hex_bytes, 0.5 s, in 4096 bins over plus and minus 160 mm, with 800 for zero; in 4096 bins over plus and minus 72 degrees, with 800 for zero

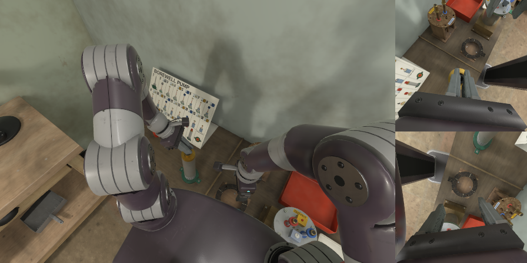R 147 643 200, 0 100 0, 3 0 100, 78. L -37 642 347, 57 81 -15, -24 -1 -97, 11. Base. Head 24 56. Camera 936, 0 83 56, 100 0 0

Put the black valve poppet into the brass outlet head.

7FE7FB7FF8008008002BA7A5802879800800800EAD800800800800800
